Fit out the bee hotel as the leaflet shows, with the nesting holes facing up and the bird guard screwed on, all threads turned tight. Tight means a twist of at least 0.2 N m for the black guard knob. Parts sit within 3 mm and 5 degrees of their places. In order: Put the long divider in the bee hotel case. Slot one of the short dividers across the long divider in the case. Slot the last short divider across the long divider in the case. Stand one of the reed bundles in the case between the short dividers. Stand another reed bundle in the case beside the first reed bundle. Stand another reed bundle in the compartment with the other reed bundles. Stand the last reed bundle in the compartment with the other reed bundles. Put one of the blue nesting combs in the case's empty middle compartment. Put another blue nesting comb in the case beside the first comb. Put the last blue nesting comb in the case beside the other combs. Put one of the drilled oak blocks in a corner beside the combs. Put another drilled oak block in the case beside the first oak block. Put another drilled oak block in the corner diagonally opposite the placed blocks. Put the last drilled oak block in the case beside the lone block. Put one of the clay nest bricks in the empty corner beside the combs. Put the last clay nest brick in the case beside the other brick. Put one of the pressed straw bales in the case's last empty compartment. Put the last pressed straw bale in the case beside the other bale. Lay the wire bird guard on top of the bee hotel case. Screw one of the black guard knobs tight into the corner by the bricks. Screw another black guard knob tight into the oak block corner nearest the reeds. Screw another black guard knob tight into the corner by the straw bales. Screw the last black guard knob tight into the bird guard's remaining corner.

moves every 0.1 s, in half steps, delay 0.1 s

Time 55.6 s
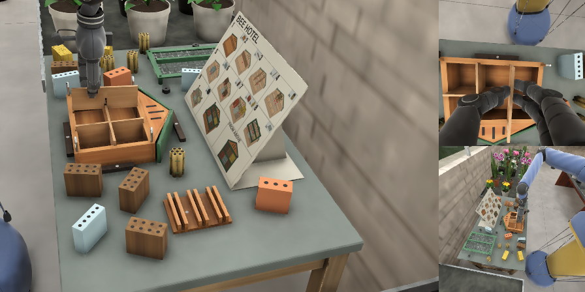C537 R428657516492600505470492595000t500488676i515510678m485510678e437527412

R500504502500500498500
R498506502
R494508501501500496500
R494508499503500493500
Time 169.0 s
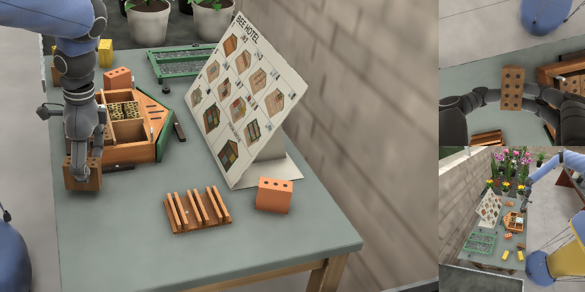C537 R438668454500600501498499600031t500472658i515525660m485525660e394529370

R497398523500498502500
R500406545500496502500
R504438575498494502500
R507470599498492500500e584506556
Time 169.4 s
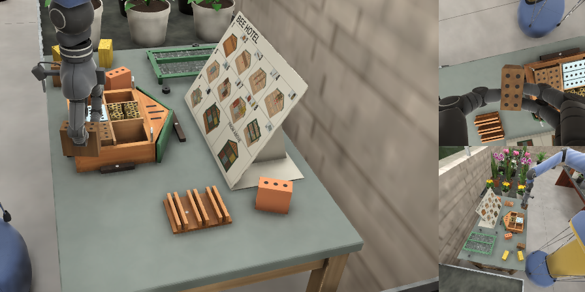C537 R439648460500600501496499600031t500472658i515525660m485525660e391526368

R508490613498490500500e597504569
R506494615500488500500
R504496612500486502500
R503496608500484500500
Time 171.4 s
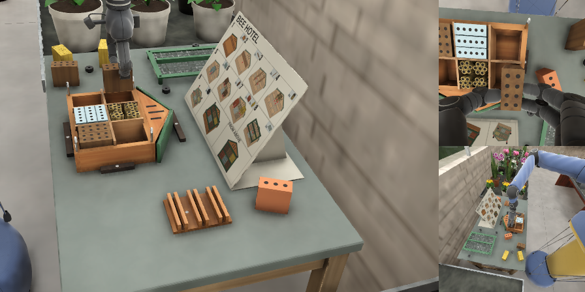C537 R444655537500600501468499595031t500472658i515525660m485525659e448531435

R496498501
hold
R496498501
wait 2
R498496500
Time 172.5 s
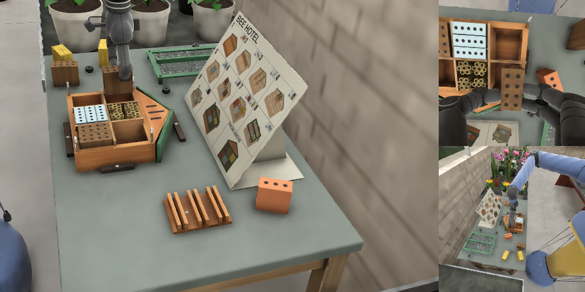C537 R444657536500600502468498595031t500472658i515525660m485525659e448532433

R496508501
R496508501
R496508499
R494508499
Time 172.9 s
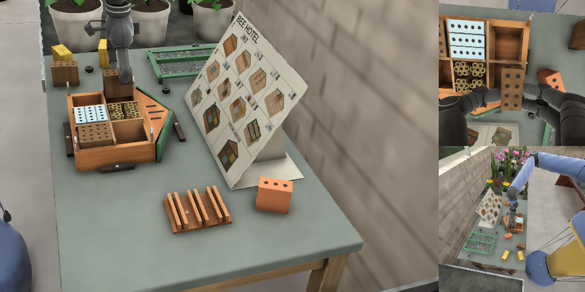C537 R443659536500600502468498595031t500472658i515525660m485525659e448534434

R496508501
R497508503
R498508502
R498506502
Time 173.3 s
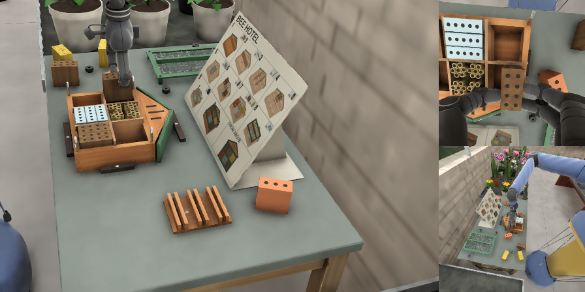C537 R443662536500600502468498595031t500472658i515525660m485525659e448535434

R497506503
R497508503
R496508501
R496508501
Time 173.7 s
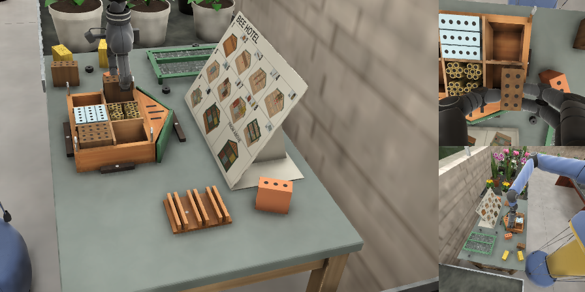C537 R443664537500600502468498595031t500472658i515525660m485525659e448537435

R497508503
R498508502
R498508502
R498508500
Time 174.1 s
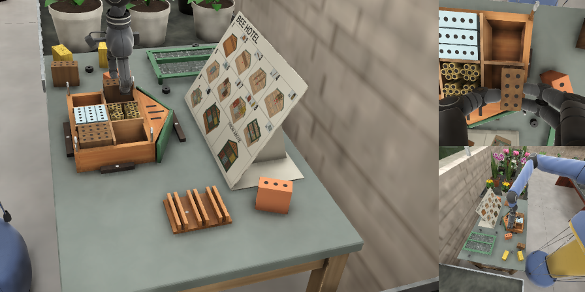C537 R443667537500600502468498595031t500472658i515525660m485525659e448538435

R496506501
R496506501e500500500
R496508501
R498508500
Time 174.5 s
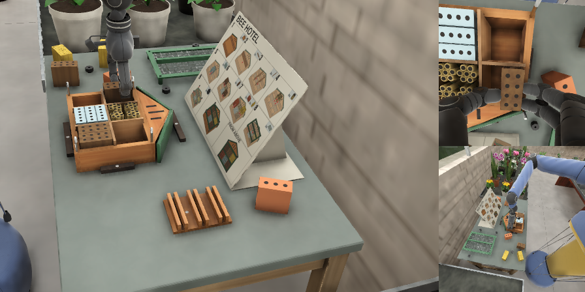C537 R443669537500600502468498595031t500472658i515525660m485525659e448539436

hold
hold
Rt500514495i500488495
R497498503t500507498i500494498m500494498
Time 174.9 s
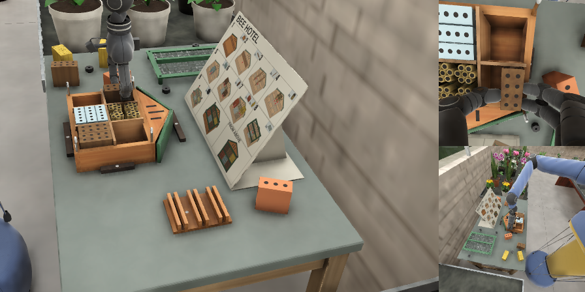C537 R443670537500600502468498595031t500472658i515525660m485525659e448539436

Rt500499500i500499500m500499500
Rt500499499i500502500m500502500
Rt500498500i500503500m500503500
R498496500t500497500i500504500m500504500
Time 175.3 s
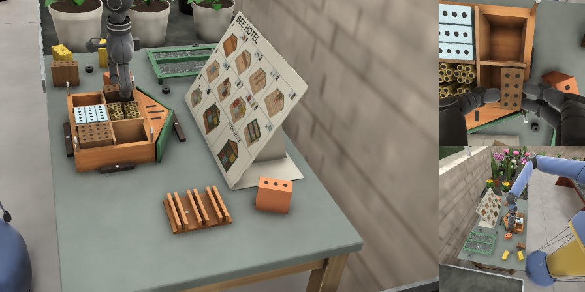C537 R443670537500600502468498595035t500470658i515527660m485527660e448540436

R496492501t500494501i500506500m500506500
R493478504t500496500
R484464512
R461462529500502500500
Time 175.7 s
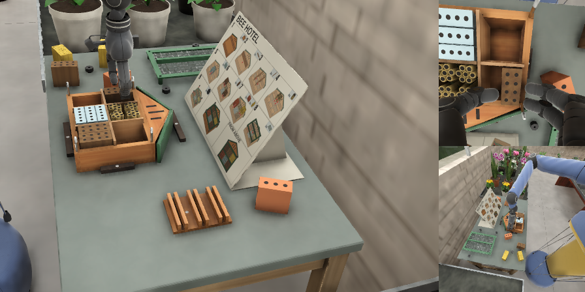C537 R442668537500600502468498595045t500465659i515533660m485533660e448539436

R438468546
R424478555498504500500e521502559
R419488560498504500500e522508575
R419494560498506500500e521510579
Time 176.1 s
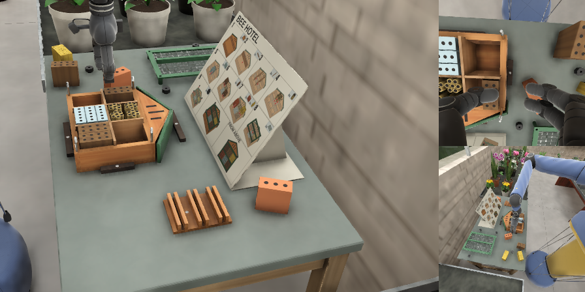C537 R429662547500600502471498596046t500465658i515533660m485533660e451538444

R419496560498506500500e521508586
R419496561500506500500e521486598
R419500561500506500500e518488602
R420502558498506500500
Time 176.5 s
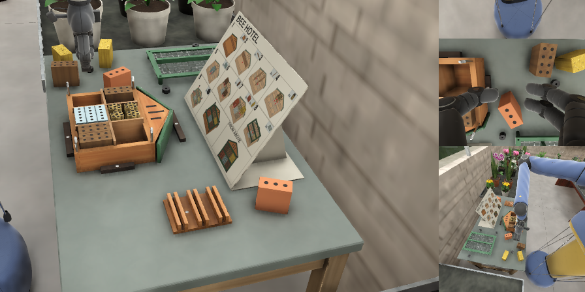C537 R412662560500600502475499597046t500465658i515533660m485533660e456538465

R422506556
R433510549500502500500
R447514538500502500500e502506565
R468520521e502490547
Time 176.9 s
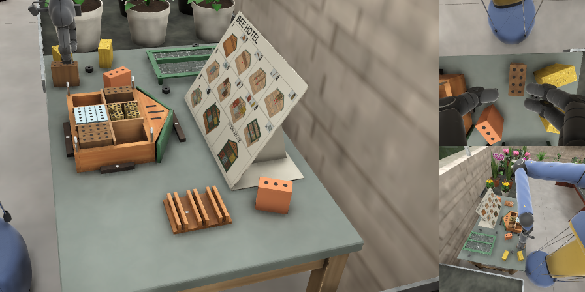C537 R397664571500600501478499598046t500465658i515533660m485533660e458541487

R486522511e501490524
R495514503e502498500
Re500500492
hold
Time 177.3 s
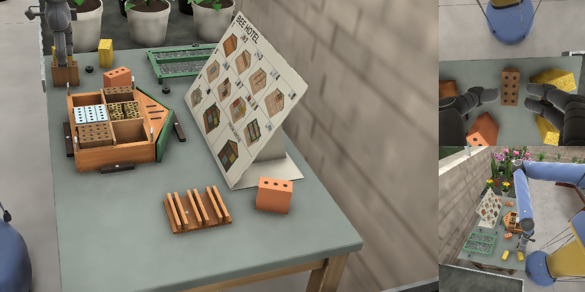C537 R394668573500600501478499598046t500465658i515533660m485533660e458540495

hold
hold
hold
R498500500
R498504498502500502500
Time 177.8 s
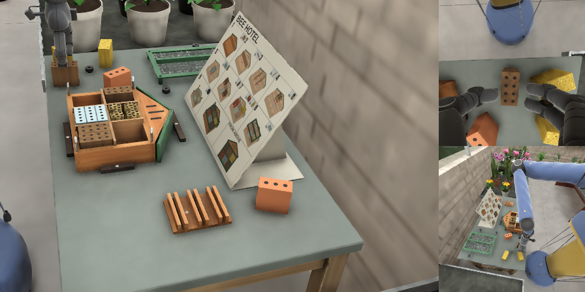C537 R394668573500600501478499598046t500465658i515533660m485533660e458540495

R495508497
R495508495
R495510497
R498510500
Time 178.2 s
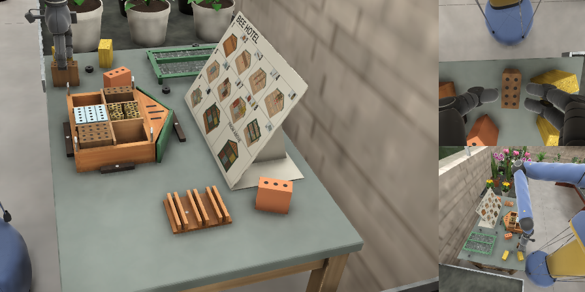C537 R394670572499600502478498598046t500465658i515533660m485533660e458541493

R498508500
R498504500
hold
hold
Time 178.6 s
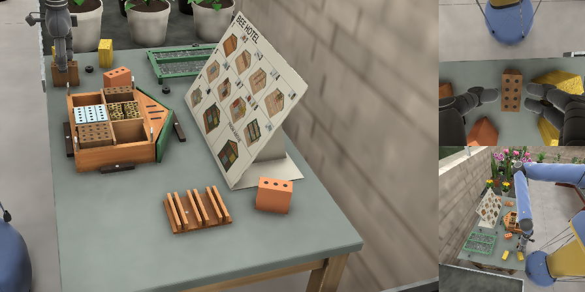C537 R394672572499600502478498598046t500465658i515533660m485533660e457543493

hold
Rt500503500i500495500m500495500
hold
Rt500504500i500495500m500495500
R496498501t500505500i500495500m500495500
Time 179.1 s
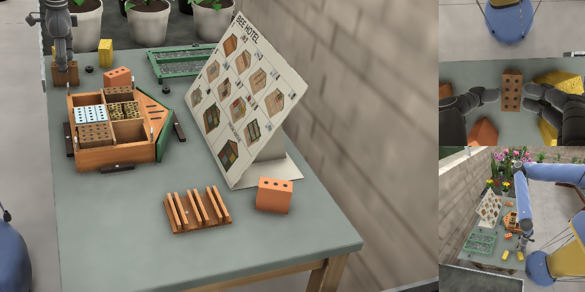C537 R394672572499600502478498598039t500468658i515530660m485529660e457543493

Ri500495500m500495500
Rt500504500i500495500m500495500
Ri500495500m500495500
Rt500501499i500498499m500498499
hold
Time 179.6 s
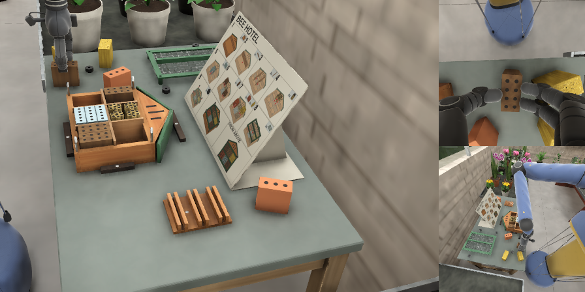C537 R394672572499600502478498598030t500472659i515524661m485524661e457543493

Rt500503499i500497499m500497499
Ri500497499
hold
hold
R498498500m500497499
hold
hold
R496498501
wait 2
Rt500504498i500497499m500497499
hold
Rt500505498i500496499m500496499
hold
Rt500506498i500495499m500495499
R498498500t500507497m500494498
hold
Rt500508497i500494498
hold
Rt500509496i500493497m500493497
hold
R498496502t500510495i500492497m500492497
R498492500
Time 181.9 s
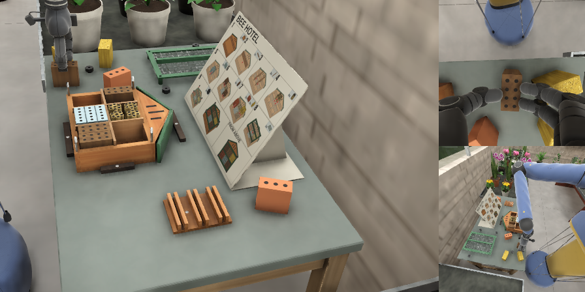C537 R394671572499600502478498598029t500472659i515523660m485523660e457543493

R496476501
R498456498t500512494i500491496m500491496e507468486
R510436490t500513494i500490496m500490496e508448472
R526424476500500500500e507438445
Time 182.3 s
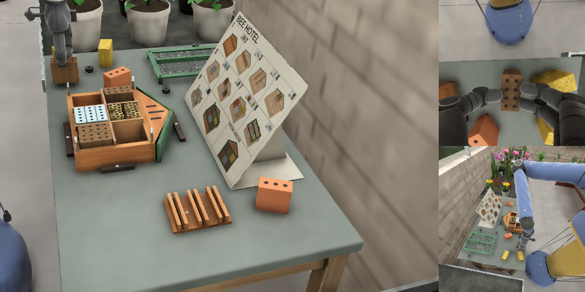C537 R394667572499600502478498598029t500472659i515523661m485523661e458540492

R542430458500498502500t500514493i500489495m500489495e502440414
R558448445
R566466437500496500500
R570476436500494500500t500515492i500488494m500487494
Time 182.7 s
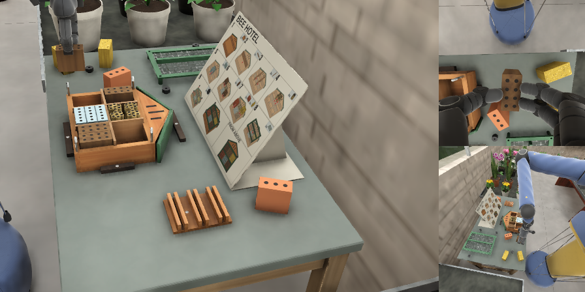C537 R404653563499600503477497597028t500473659i515523661m485523661e458527476

R570484434498494500500e481476394
R570488434498494498500e478480400
R570492436500494498500t500516491i500487494e475486401
R571494431500496500500e471492402
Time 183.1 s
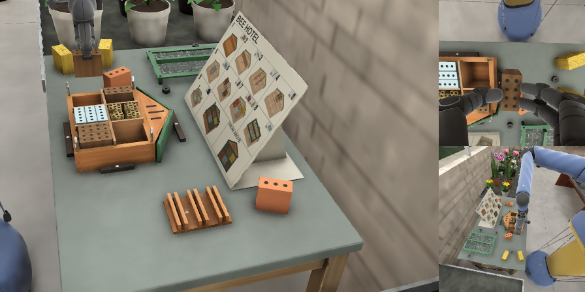C537 R420650549499600502473497596028t500473659i515523661m485523661e455522453

R571492431500496500500t500517491i500486494m500486493e468494409
R568492434500496498500e468490419
R560494444
R548498455t500518490i500485493m500485493
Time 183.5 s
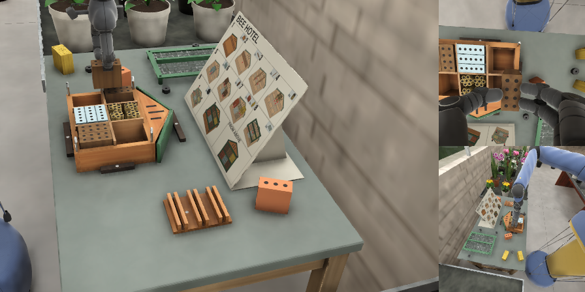C537 R435649534498600502469497595028t500473659i515523661m485523661e448520434

R529506473
R512512487
R503508495
hold
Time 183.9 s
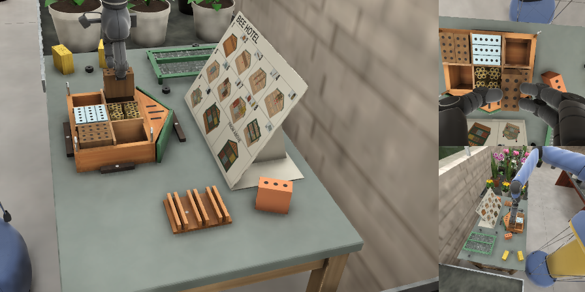C537 R443651527499600502469498595028t500472659i515523661m485523661e445521427

R496498501
hold
hold
hold
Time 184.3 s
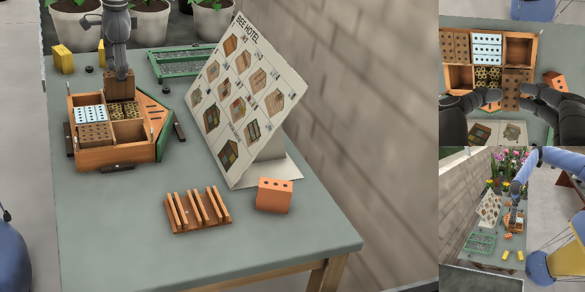C537 R443651527499600502469498595028t500472659i515523661m485523661e445521427

hold
R498498498498498498500
R498500498
R498504500
R498506502498500500500
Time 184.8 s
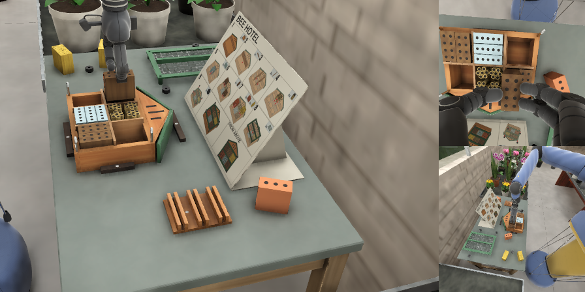C537 R444652527500600501469499595028t500472659i515523661m485523661e445521427

R497502503
R495500505
R495502503
R496504501
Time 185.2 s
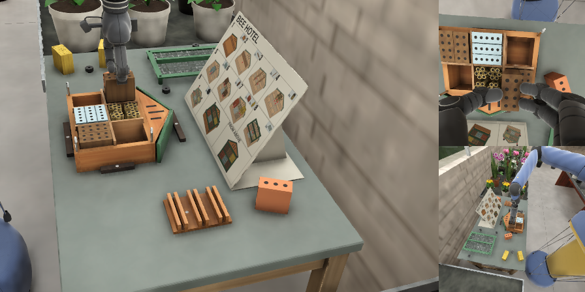C537 R443653527499600500469500595028t500472659i515523661m485523661e446522429

R498506500
R496506501
R496508499
R496508499
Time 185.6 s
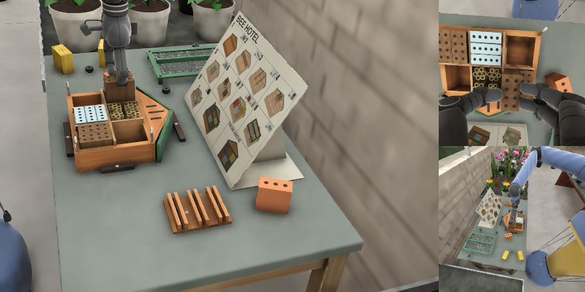C537 R443655527499600500468500595028t500472659i515523661m485523661e446523429

R496508501
R496508501
R498508500
R498508500
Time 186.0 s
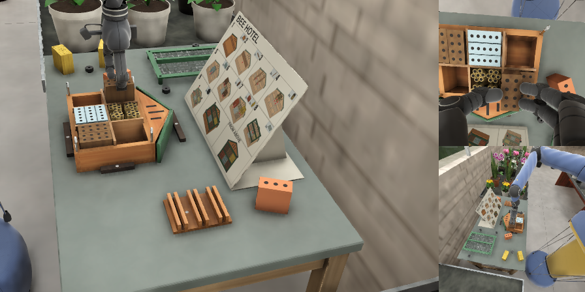C537 R443658527499600500468500595028t500472660i515523661m485523661e446524429

R498508500
R498508500t500518489i500486494
R498506502e500504500
R497506503e500504502
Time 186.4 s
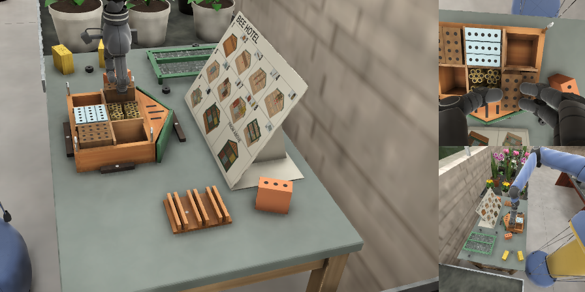C537 R443661527499600500469500595028t500473659i515523661m485523661e446526430

R496508501e500504498
R498508500e499504496
R498508500
R496508501
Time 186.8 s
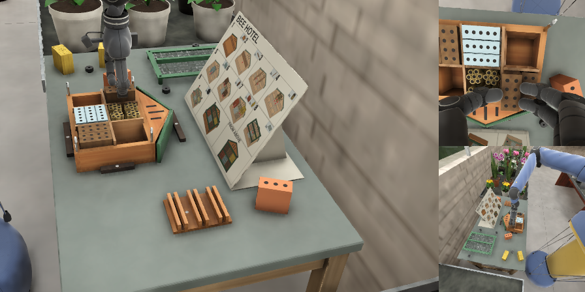C537 R443663527499600500469500595028t500473659i515523661m485523661e447526431

R496508501
R496508501
R498508500
R498508500
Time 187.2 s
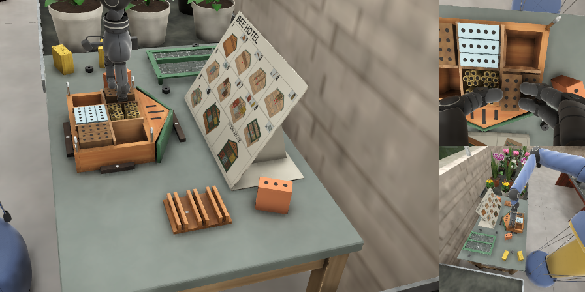C537 R443666527499600500469500595028t500473659i515523661m485523661e447528431

R498508500
R496506501
R497504503
hold
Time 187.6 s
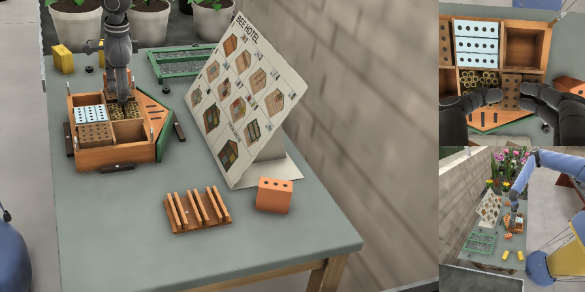C537 R443668527499600500469500595028t500473659i515523661m485523661e447529431

hold
Rt500517491i500487495m500487494
R498498500t500508496i500494498m500494498
Rt500499500i500501500m500501500
Rt500498500i500502500m500502500
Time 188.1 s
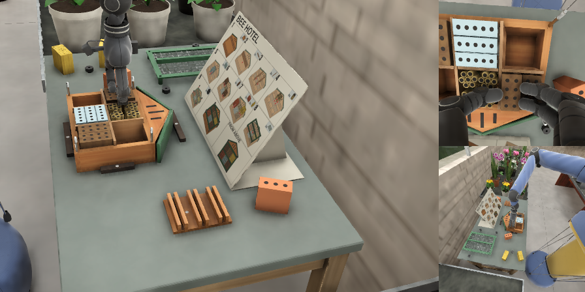C537 R443668527499600500469500595028t500473659i515523661m485523661e447529432

R496496501t500496500i500504500m500503500
R497492503t500495500i500505500m500505500
R495478507500498498500t500492500i500510500m500510500
R492464518500494498500t500495499i500508499m500508499
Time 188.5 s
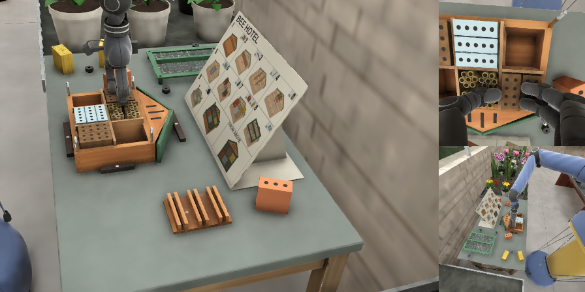C537 R443668527499600500469500595035t500469659i515526661m485526661e447529432

R485460546500486498500i500505499e516480537
R481468574498478500500e530480571
R477480593496468499500
R476490597496462499500t500501500
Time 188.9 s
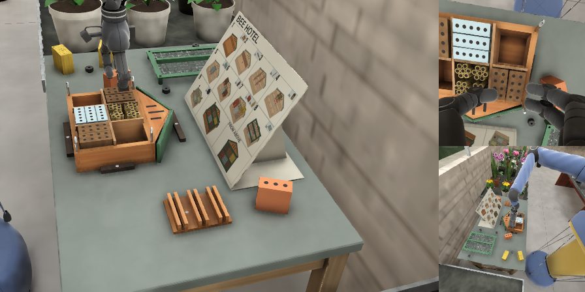C537 R441661536500600500459500591047t500464658i515533660m485533660e451525440

R474498598498460498500
R475506591500462498500e522504600
R479516574500470498500
R484524559500480498500
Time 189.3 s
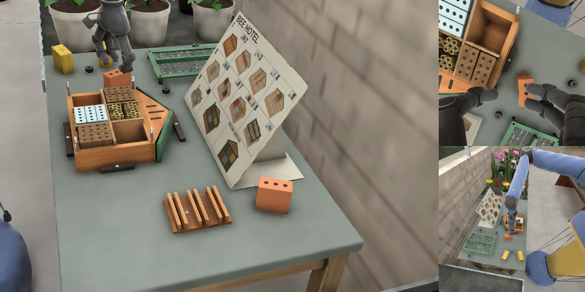C537 R436661556502600498435502576046t500465658i515534660m485534660e457525464

R491528533500490498500
R492526512
R496514501
hold
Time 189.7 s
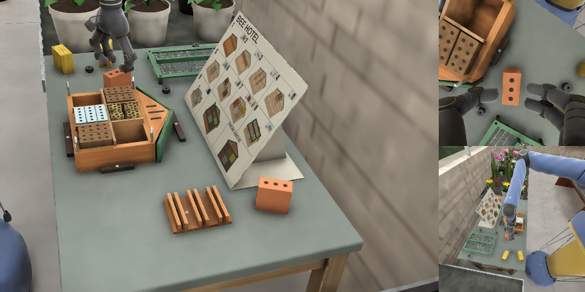C537 R434667565503600497428504569046t500465658i515534660m485534660e458529475

hold
hold
R498506502t500503500i500495500m500495500
R500514500502498502500
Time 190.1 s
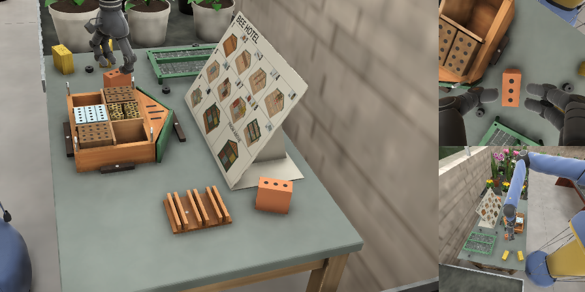C537 R434668564503600498428503569046t500465658i515534660m485534660e458530475

R500518500t500505500i500495500m500495500
R500514500t500505500i500495500m500495500
R498506500i500495500m500495500
Rt500503500i500495500m500495500
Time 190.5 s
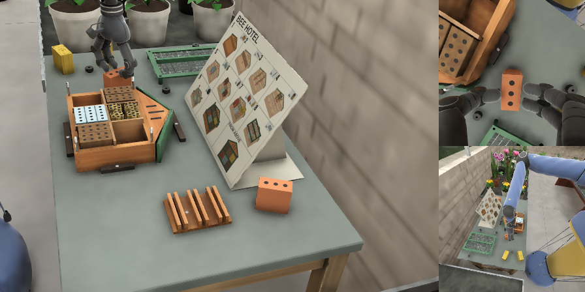C537 R434672564502600499427502569036t500470658i515528660m485528660e458533474

Rt500503500i500499500m500495500
Rt500499500m500499500
R498498500t500501499i500497499m500498499
Rt500503499i500496499m500497499
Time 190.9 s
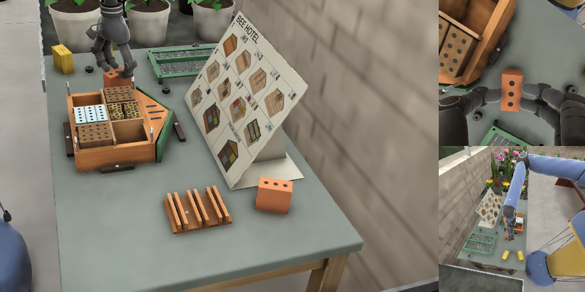C537 R434672564502600499427502569031t500472659i515525660m485525660e458533474

Rt500503499
R498496500m500497499
Ri500496499
Rt500504499m500496499
Rt500505498i500496499
hold
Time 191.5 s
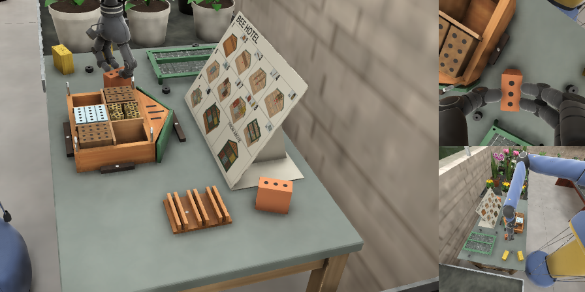C537 R434672564502600499427502569030t500472659i515524660m485524660e458533473

hold
hold
Rt500506497i500495498m500495498
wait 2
Rt500507496i500494498m500494498
hold
R498496500t500508496i500493498m500493498
R496492501
R496476501t500510495i500492497m500493497
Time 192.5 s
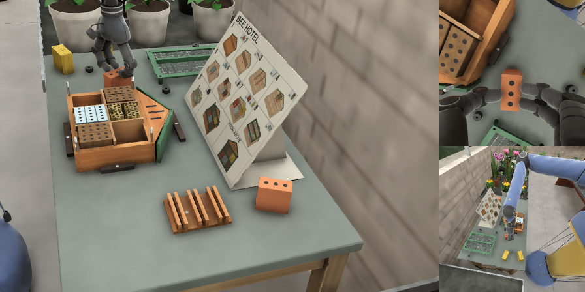C537 R434671564502600499427502569029t500472659i515524660m485524660e458533473

R496456501500498500500t500511495i500491497m500491497e501470494
R493434495500488500500
R486420485500474500500t500512494i500490496m500490496
R482424465500460500500
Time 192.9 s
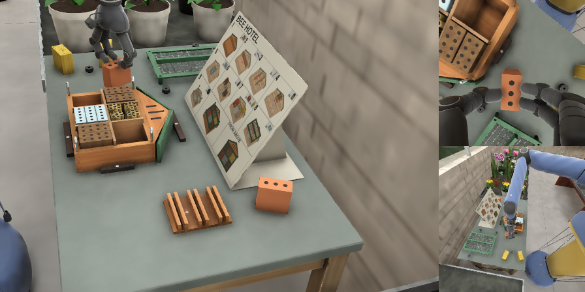C537 R434662563502600499423502564029t500472659i515523661m485523661e458527472

R476436448500450500500e490454443
R470454435498444500500t500514493i500489495m500489495e488462433
R466468430500442500500e482478428
R465486426500444500500e479492423
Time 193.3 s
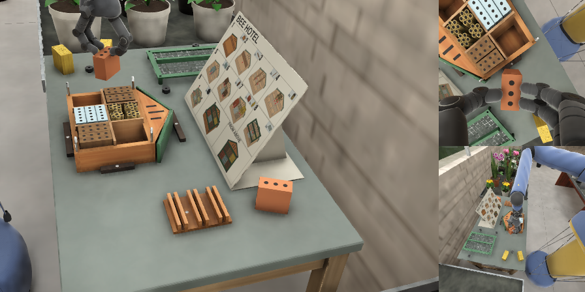C537 R429650551503600500405503531029t500472659i515523661m485523661e456517460

R463494422500444500500t500515492i500488494m500488494e476500417
R465494422500444500500e472500410
R465498424500446502500e468502411
R467500431498456502500t500516491i500487494m500487494
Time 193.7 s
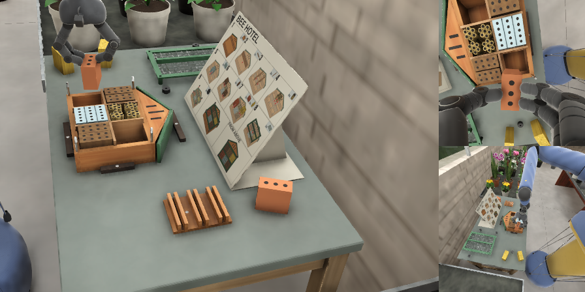C537 R422649534503600502401503489029t500472660i515523661m485523661e451515442

R471502441498468500500
R482508463500484500500t500517490i500486493m500486493
R490516482498494500500
R495510495
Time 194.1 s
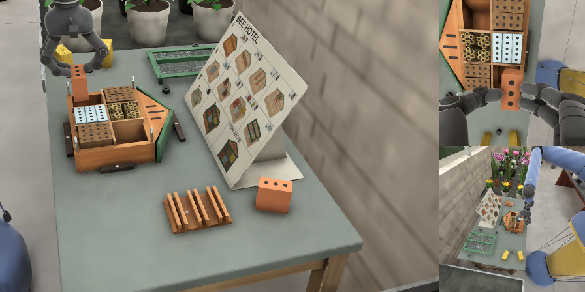C537 R417651523502600502405503469029t500472660i515523661m485523661e446517429

hold
hold
hold
hold
